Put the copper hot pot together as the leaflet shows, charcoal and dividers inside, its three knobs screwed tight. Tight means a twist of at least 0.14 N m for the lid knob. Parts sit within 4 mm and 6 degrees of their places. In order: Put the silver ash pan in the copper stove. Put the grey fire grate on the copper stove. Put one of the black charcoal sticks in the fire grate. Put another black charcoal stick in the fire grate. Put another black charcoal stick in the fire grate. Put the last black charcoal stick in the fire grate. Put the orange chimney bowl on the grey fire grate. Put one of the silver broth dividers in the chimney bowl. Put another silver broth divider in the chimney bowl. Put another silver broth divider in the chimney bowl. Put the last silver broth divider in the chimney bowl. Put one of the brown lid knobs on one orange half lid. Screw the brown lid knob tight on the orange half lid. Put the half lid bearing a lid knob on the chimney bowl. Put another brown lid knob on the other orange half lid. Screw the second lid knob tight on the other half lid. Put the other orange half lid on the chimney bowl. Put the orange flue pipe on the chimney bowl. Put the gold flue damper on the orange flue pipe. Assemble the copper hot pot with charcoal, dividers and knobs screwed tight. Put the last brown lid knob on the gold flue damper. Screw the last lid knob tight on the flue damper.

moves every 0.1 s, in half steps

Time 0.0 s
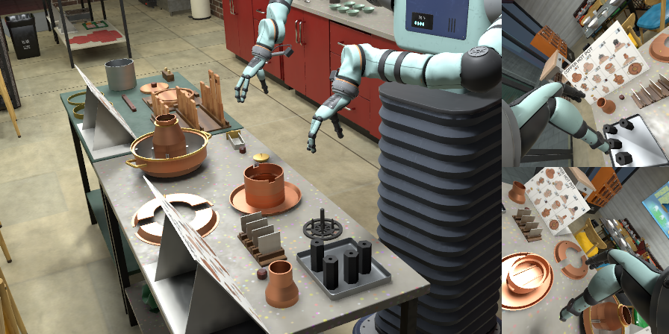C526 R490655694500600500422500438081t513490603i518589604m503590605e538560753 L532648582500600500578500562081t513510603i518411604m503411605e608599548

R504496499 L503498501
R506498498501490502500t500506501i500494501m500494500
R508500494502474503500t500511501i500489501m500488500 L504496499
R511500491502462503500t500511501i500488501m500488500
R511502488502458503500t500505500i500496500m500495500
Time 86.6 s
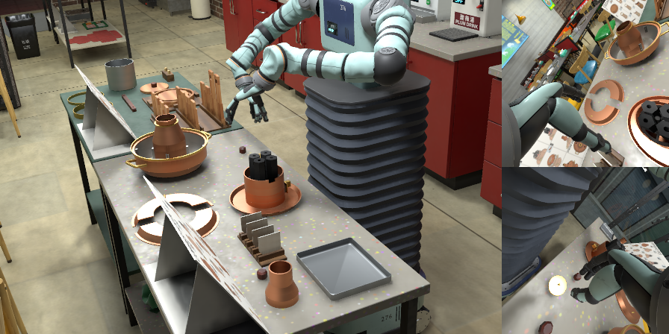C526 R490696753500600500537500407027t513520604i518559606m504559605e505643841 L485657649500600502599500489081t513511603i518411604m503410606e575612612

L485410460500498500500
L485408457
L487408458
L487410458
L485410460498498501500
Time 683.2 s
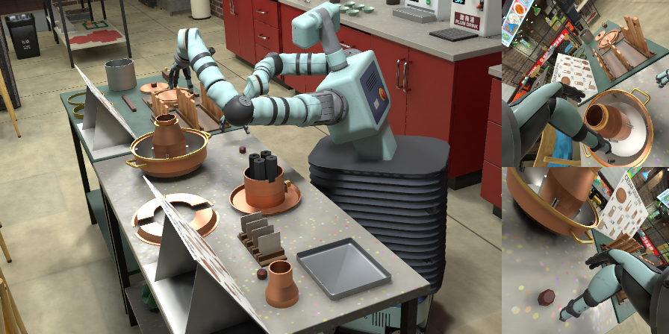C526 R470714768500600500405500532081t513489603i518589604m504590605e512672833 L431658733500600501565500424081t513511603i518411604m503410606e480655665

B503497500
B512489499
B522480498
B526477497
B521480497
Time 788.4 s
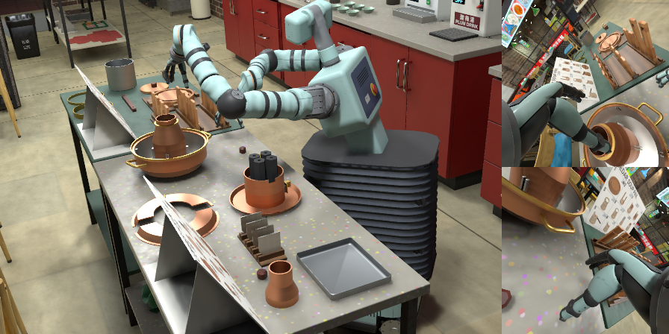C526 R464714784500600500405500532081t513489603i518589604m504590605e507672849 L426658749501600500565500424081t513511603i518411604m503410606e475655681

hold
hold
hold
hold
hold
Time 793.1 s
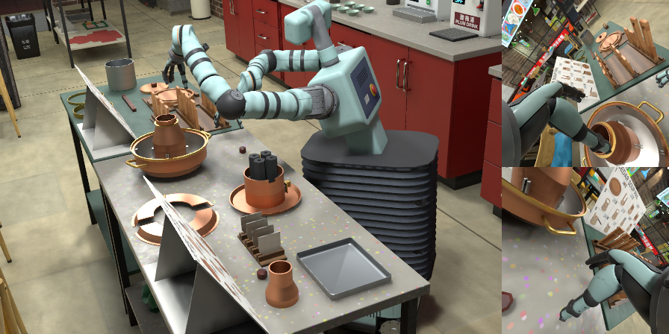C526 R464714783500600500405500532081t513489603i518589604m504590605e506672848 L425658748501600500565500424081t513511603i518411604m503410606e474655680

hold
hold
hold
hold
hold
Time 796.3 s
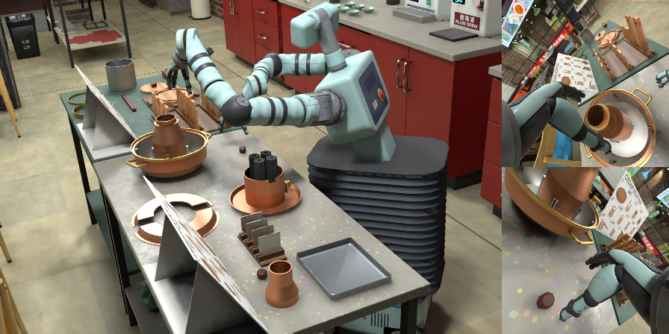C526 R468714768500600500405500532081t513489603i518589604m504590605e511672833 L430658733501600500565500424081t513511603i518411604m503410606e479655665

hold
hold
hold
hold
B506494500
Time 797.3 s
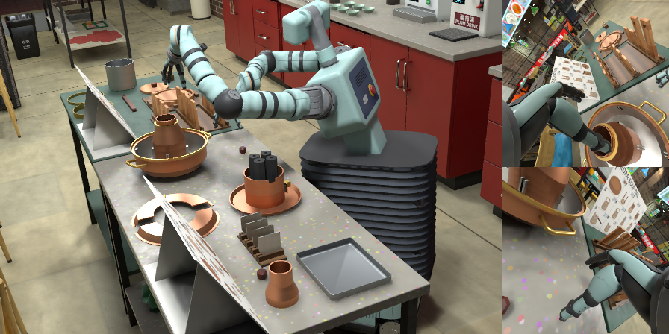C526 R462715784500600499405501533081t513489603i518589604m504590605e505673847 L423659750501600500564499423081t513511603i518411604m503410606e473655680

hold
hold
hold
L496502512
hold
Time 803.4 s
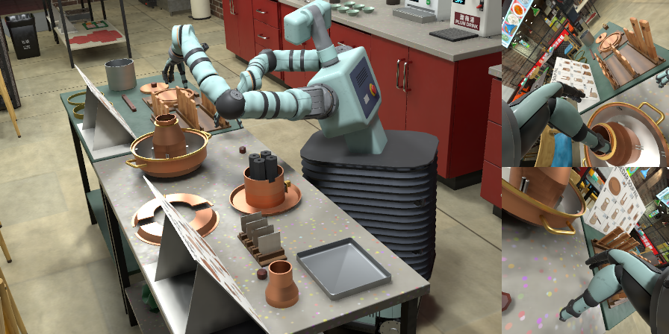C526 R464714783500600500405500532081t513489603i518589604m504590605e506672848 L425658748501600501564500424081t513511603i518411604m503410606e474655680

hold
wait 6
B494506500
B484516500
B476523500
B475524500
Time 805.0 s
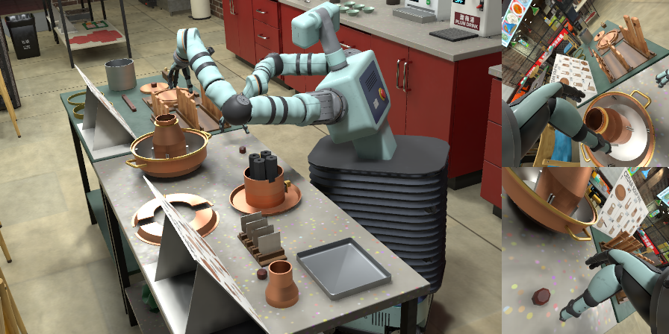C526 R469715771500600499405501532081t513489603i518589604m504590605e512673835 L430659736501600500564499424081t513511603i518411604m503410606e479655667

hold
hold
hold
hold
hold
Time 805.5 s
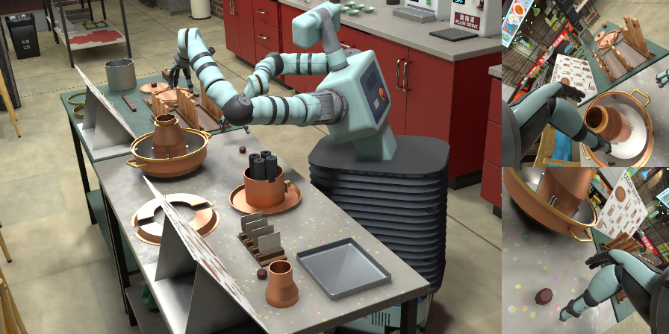C526 R470714770500600500405500532081t513489603i518589604m504590605e512672835 L431658734501600501565500424081t513511603i518411604m503410606e480655667

hold
hold
hold
hold
B504496500
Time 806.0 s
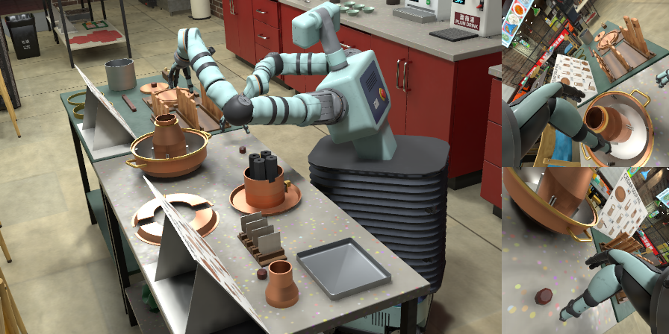C526 R470714770500600500405500532081t513489603i518589604m504590605e512672834 L431658734501600501564500424081t513511603i518411604m503410606e480655667

B514486500
B522478500
B523477500
B517484500
hold
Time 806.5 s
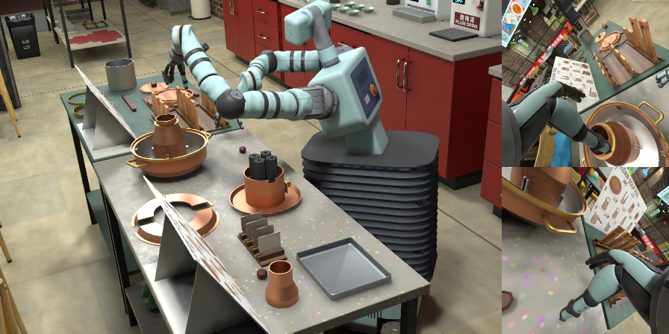C526 R464715784501600499405501532081t513489603i518589604m504590605e507673847 L425659750501600499564499424081t513511603i518411604m503410606e474655679

hold
hold
hold
hold
hold
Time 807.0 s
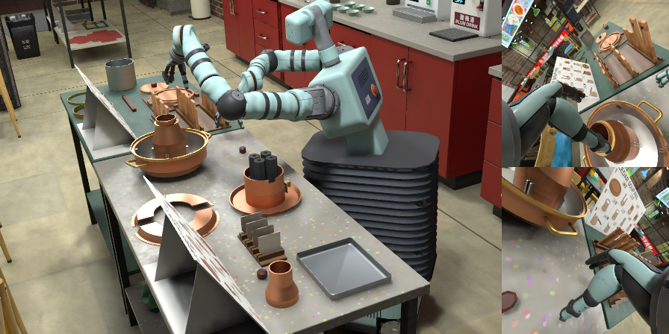C526 R464714782500600500405500532081t513489603i518589604m504590605e507672847 L426658746500600501565500424081t513511603i518411604m503410606e474655679

hold
hold
hold
hold
hold
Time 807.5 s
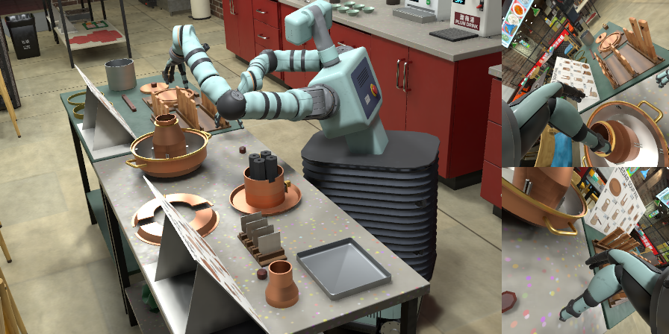C526 R464714782500600500405500532081t513489603i518589604m504590605e507672847 L426658747500600501565500424081t513511603i518411604m503410606e475655679

hold
hold
hold
hold
hold
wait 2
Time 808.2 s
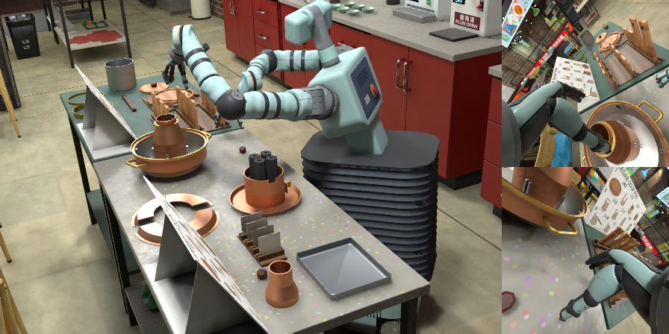C526 R464714782500600500405500532081t513489603i518589604m504590605e507672847 L426658747501600501565500424081t513511603i518411604m503410606e475655679

hold
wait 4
B497503500
B490513499
B483524498
B480528498
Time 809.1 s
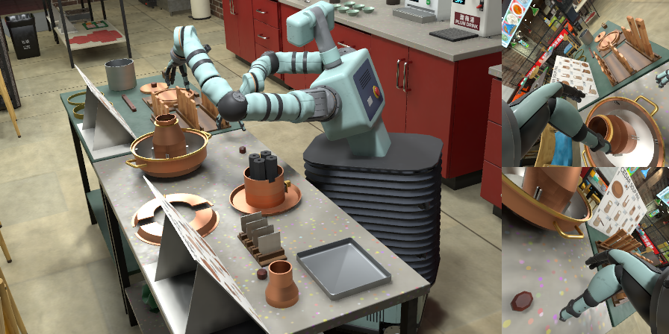C526 R467714775500600499405500533081t513489603i518589604m504590605e509672840 L428658740500600500564500423081t513511603i518411604m503410606e476655672

B483523499
B491512500
hold
hold
hold
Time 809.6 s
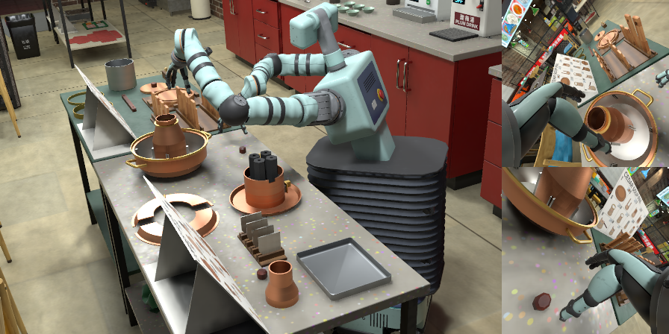C526 R467715770500600499406501533081t513489603i518589604m504590605e511673834 L429658735501600500564499423081t513511603i518411604m503410606e477655666

hold
hold
hold
hold
hold
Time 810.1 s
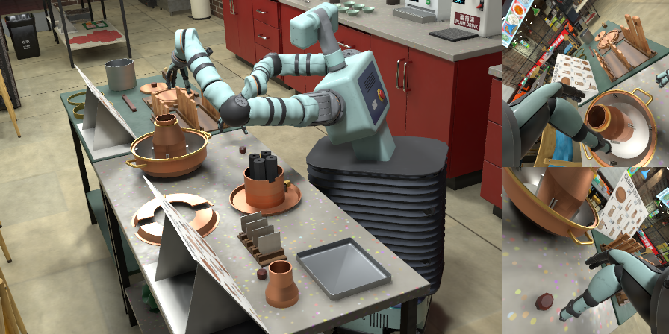C526 R468714769500600500405500533081t513489603i518589604m504590605e511672833 L429658734501600500564500423081t513511603i518411604m503410606e478655665

L503496501
hold
B502497500
B510489501
B520479501
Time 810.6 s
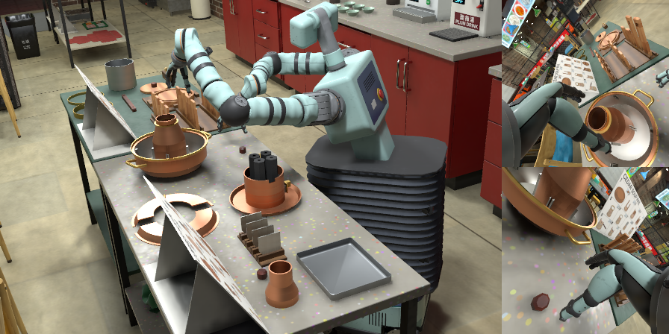C526 R467714771500600501405500532081t513489603i518589604m504590605e510672836 L428658736500600501564501423081t513511603i518411604m503410606e477655668

B524473501
B522475501
B513486500
hold
hold
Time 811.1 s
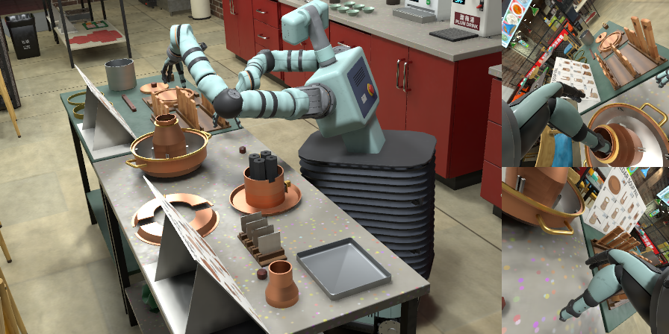C526 R463714783500600500405500532081t513489603i518589604m504590605e505672848 L424658748500600500564500423081t513511603i518411604m503410606e473655680

hold
R499500506
hold
hold
hold
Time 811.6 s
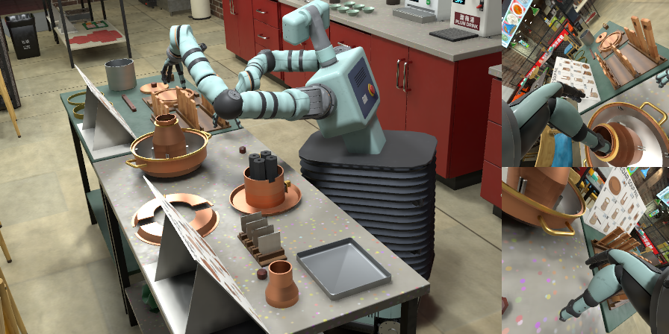C526 R462714783500600500405500532081t513489603i518589604m504590605e505672848 L424658748501600500564500423081t513511603i518411604m503410606e473655680

hold
hold
hold
hold
hold
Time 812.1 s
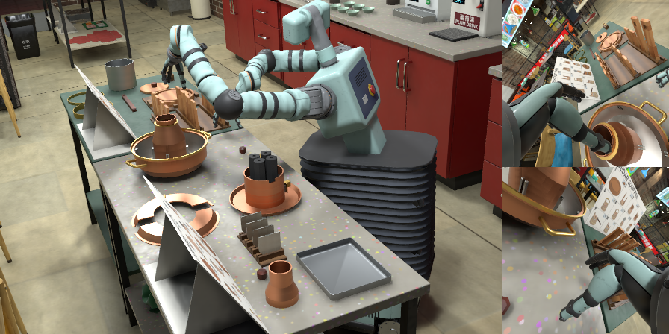C526 R462714783500600500405500532081t513489603i518589604m504590605e505672848 L424658748501600500564500423081t513511603i518411604m503410606e473655680

hold
hold
hold
hold
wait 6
B499501500
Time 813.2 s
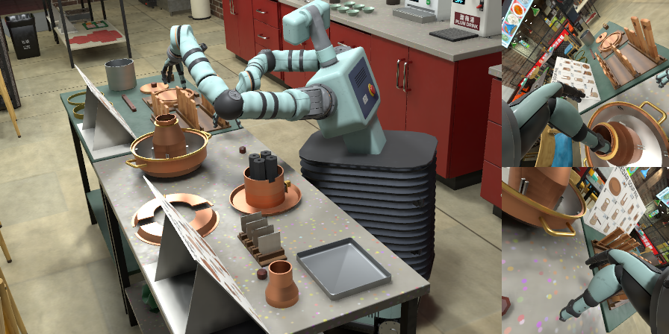C526 R463714783500600500405500532081t513489603i518589604m504590605e505672848 L424658748501600501564500423081t513511603i518411604m503410606e473655680

B492507500
B481516500
B473522500
B474521501
B483514501
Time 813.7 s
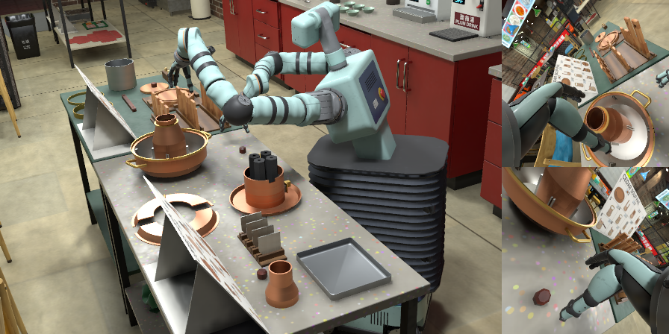C526 R470713768499600501405499532081t513489603i518589604m504590605e511672836 L432657733500600501565501424081t513511603i518411604m503410606e479655668

hold
hold
hold
hold
hold
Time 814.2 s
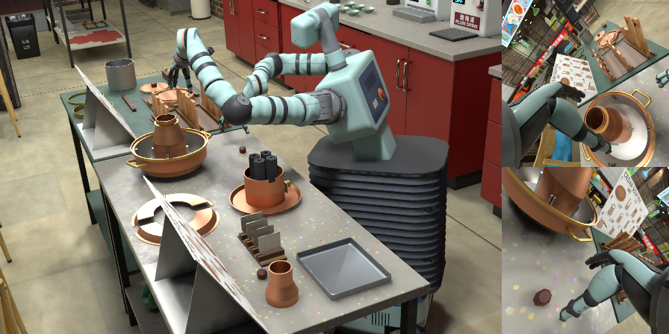C526 R469714770500600500405500532081t513489603i518589604m504590605e512672834 L431658734501600500564500424081t513511603i518411604m503410606e480655666

hold
hold
hold
hold
hold
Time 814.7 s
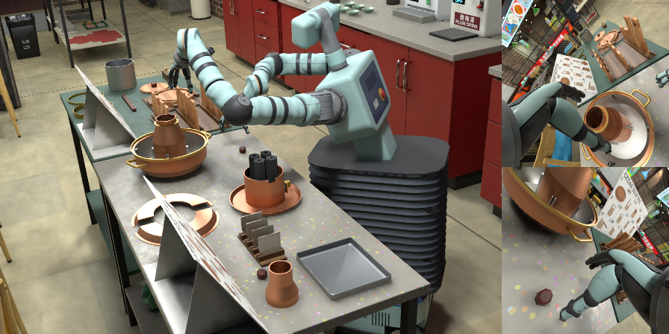C526 R469714770500600500405500532081t513489603i518589604m504590605e512672834 L431658734501600500564500424081t513511603i518411604m503410606e480655666

hold
hold
B501499500
B506493500
B516484500
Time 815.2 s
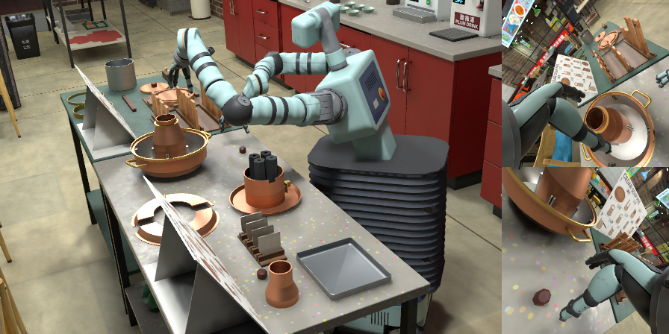C526 R469714771500600500405500532081t513489603i518589604m504590605e512672836 L430658736500600501565501424081t513511603i518411604m503410606e479655668

B523477500
B522476499
B515484499
hold
hold
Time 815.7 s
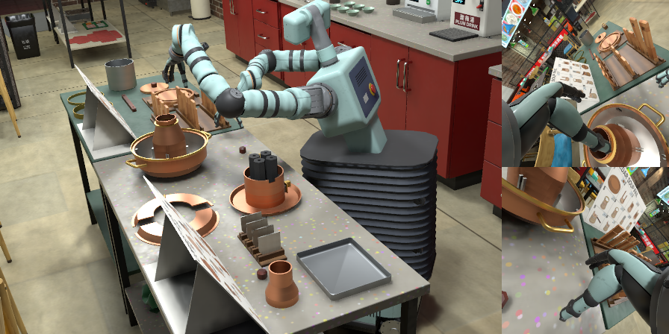C526 R464714784500600499405500532081t513489603i518589604m504590605e507672848 L426658749501600500564500423081t513511603i518411604m503410606e475655680

hold
L499500503
hold
hold
hold
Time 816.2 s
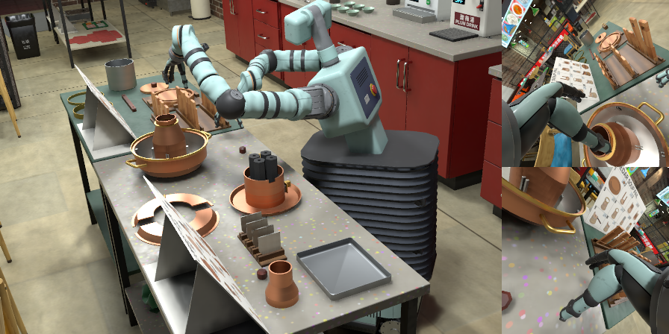C526 R464714783500600500405500532081t513489603i518589604m504590605e507672848 L425658748501600500564500423081t513511603i518411604m503410606e474655680

hold
hold
hold
hold
hold
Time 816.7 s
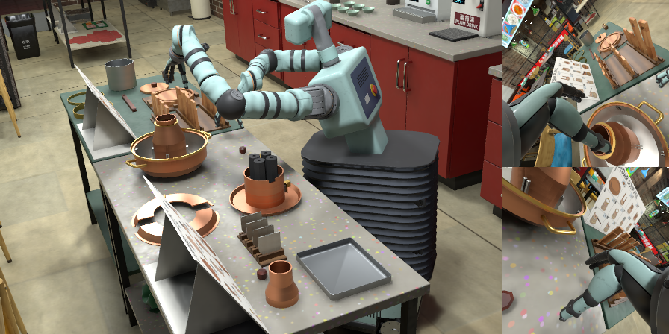C526 R464714783500600500405500532081t513489603i518589604m504590605e507672847 L426658748501600500564500423081t513511603i518411604m503410606e474655680

hold
hold
hold
hold
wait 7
B497503500
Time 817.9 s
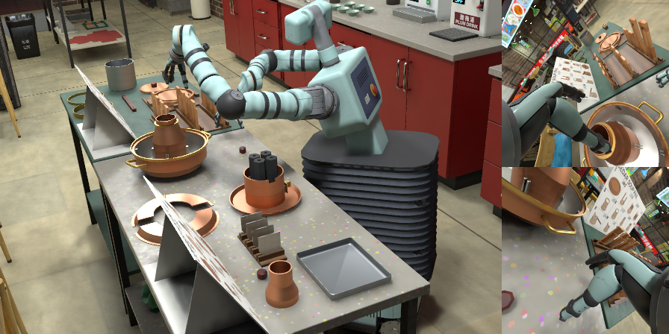C526 R464714783500600500405500532081t513489603i518589604m504590605e507672847 L426658748501600500564500423081t513511603i518411604m503410606e474655680

B488512501
B479522501
B476526501
B479522501
B488512501
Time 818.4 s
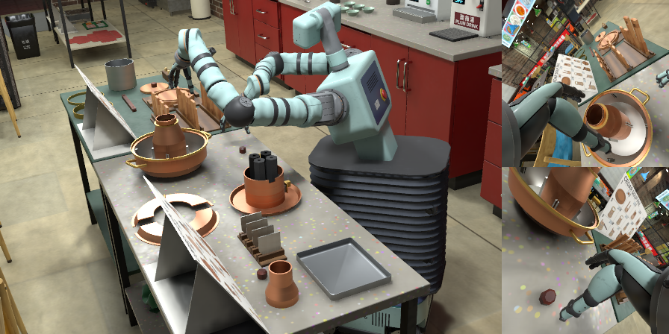C526 R470713766500600501405499532081t513489603i518589604m504590605e512672834 L432658730500600501565501424081t513511603i518411604m503410606e480655666

hold
hold
hold
hold
hold
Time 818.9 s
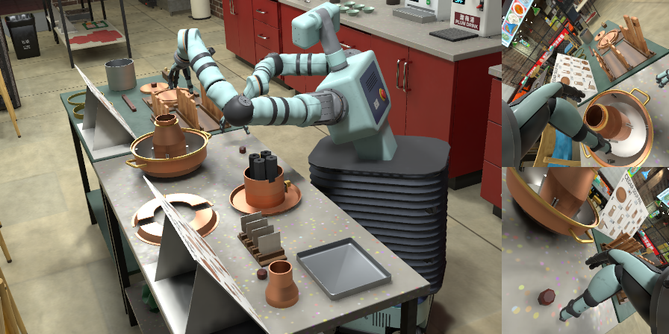C526 R470714768500600500405500532081t513489603i518589604m504590605e512672833 L431658732500600501565500424081t513511603i518411604m503410606e480655665

hold
hold
hold
hold
hold
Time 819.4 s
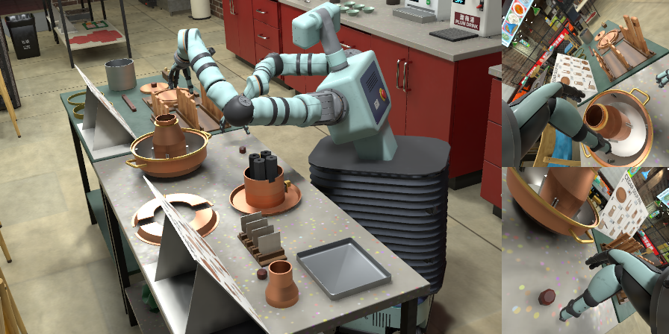C526 R470714768500600500405500532081t513489603i518589604m504590605e512672833 L431658733501600500565500424081t513511603i518411604m503410606e480655665

hold
hold
B501499500
B507493500
B517483500
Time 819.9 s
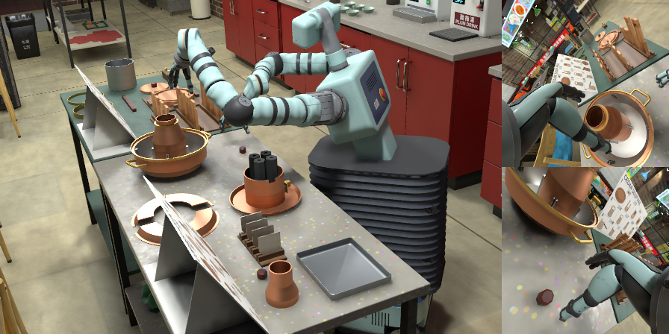C526 R469714769500600500405500532081t513489603i518589604m504590605e512672835 L431658733500600501565501424081t513511603i518411604m503410606e480655667

B524476499
B525474499
B520480499
B510491500
hold
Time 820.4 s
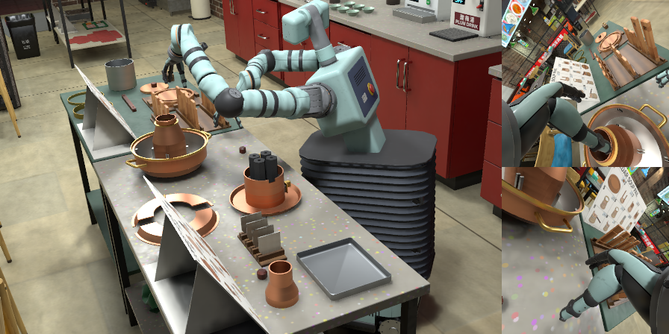C526 R463714785500600499405501532081t513489603i518589604m504590605e506672848 L424658750501600500565499424081t513511603i518411604m503410606e474655680

hold
hold
hold
hold
hold
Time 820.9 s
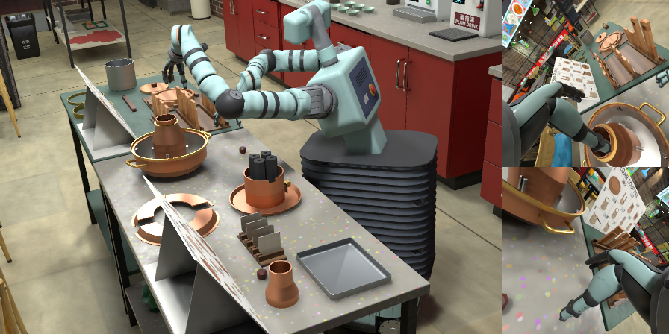C526 R463714784500600500405500532081t513489603i518589604m504590605e506672848 L424658749501600500565500424081t513511603i518411604m503410606e474655681

hold
hold
hold
hold
hold
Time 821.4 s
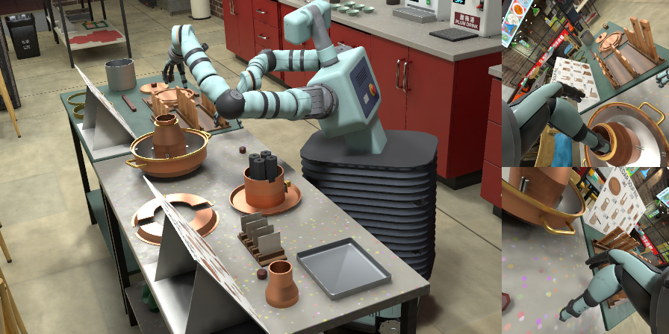C526 R463714783500600500405500532081t513489603i518589604m504590605e506672848 L425658748501600501565500424081t513511603i518411604m503410606e474655680

hold
hold
hold
hold
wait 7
B498503500
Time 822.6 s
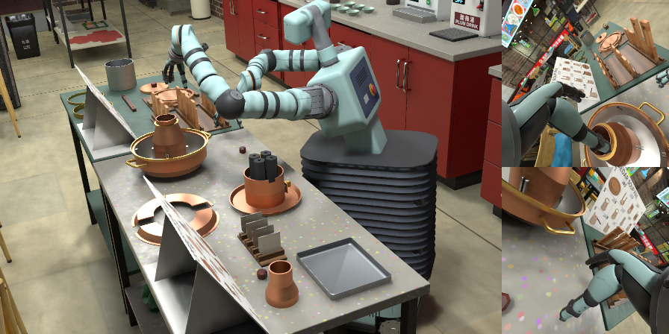C526 R463714783500600500405500532081t513489603i518589604m504590605e506672848 L425658748501600501565500424081t513511603i518411604m503410606e474655680

B490511499
B480521498
B474526498
B476524499
B486515499
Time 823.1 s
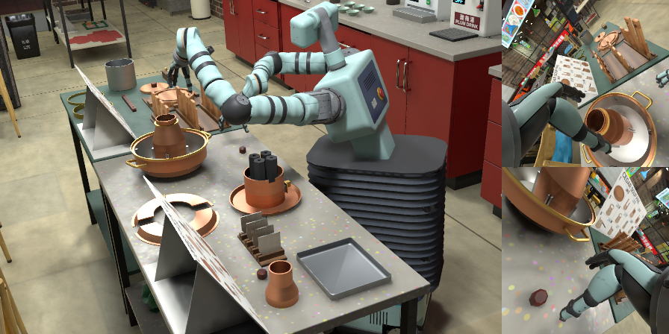C526 R470713769500600501405499533081t513489603i518589604m504590605e512672835 L431657734500600501564501423081t513511603i518411604m503410606e479655667

hold
hold
hold
hold
hold
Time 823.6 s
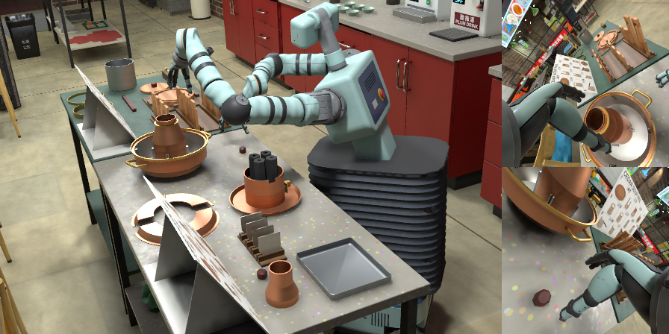C526 R469714770500600500406500533081t513489603i518589604m504590605e512672834 L430658735501600500564500423081t513511603i518411604m503410606e479655666

hold
hold
hold
hold
hold
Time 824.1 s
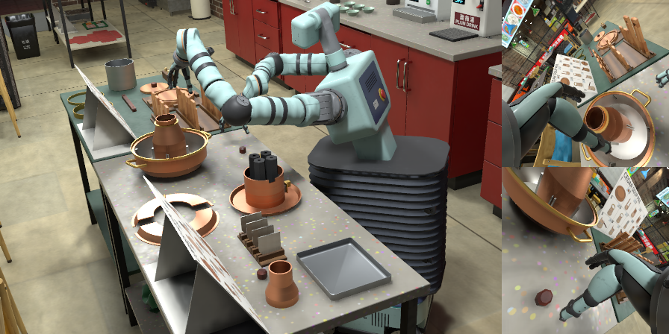C526 R469714770500600500406500533081t513489603i518589604m504590605e512672834 L430658735501600500564500423081t513511603i518411604m503410606e479655666

hold
hold
hold
B505495500
B515485501
